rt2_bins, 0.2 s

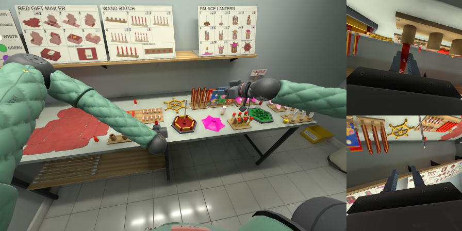R 649 -330 302, 78 46 -42, -51 86 0, 36. L 641 13 84, 91 1 -42, -1 100 0, 18. Base. Camera 144 -17 614, 74 -11 -67, -15 -99 0

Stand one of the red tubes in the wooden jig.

0 128 128 128 128 128 128 171 127 129 125 128 128 128 255 128 128 128
